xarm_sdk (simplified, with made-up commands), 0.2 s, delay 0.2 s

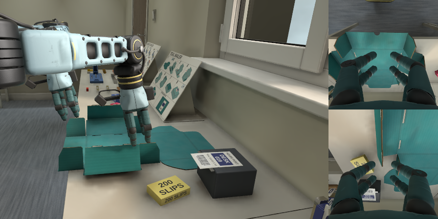R 566 -151 120, 17 -2 -99, 0 100 -2, 33, tips 19 -24 131, 19 25 131, -19 23 130, -19 -24 131. L 384 40 125, 23 1 -97, -1 100 1, 28, tips 19 22 130, 19 -22 130, -19 -22 130, -19 22 130. Base. Camera 455 -757 397, 27 91 -31, 96 -26 6
right.set_servo_cartesian([566.2, -150.6, 120.1, -178.9, 9.5, -179.9])
right.set_gripper_position(249)
right.move_thumb(18.6, -24.1, 130.5)
right.move_index(18.6, 24.7, 130.6)
right.move_middle(-18.6, 23.2, 130.2)
right.move_ring(-18.6, -24.3, 130.5)
left.set_servo_cartesian([383.8, 39.9, 125.0, 179.6, 13.6, -179.7])
left.set_gripper_position(210)
left.move_thumb(18.6, 22.2, 130.2)
left.move_index(18.6, -21.6, 130.1)
left.move_middle(-18.6, -22.1, 129.9)
left.move_ring(-18.6, 22.4, 130.0)
base.move(0.0, 0.0, 0.0)

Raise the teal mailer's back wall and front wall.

right.set_servo_cartesian([597.6, -103.8, 115.4, -179.8, 13.5, -180.1])
right.set_gripper_position(259)
right.move_thumb(18.6, -25.2, 131.0)
right.move_index(18.6, 25.1, 131.5)
right.move_middle(-18.6, 25.1, 131.1)
right.move_ring(-18.6, -25.6, 131.4)
left.set_servo_cartesian([359.8, -60.2, 99.4, 180.1, 13.6, -179.8])
left.set_gripper_position(264)
left.move_thumb(18.6, 26.0, 131.4)
left.move_index(18.6, -25.4, 131.3)
left.move_middle(-18.6, -25.4, 131.2)
left.move_ring(-18.6, 25.7, 131.3)
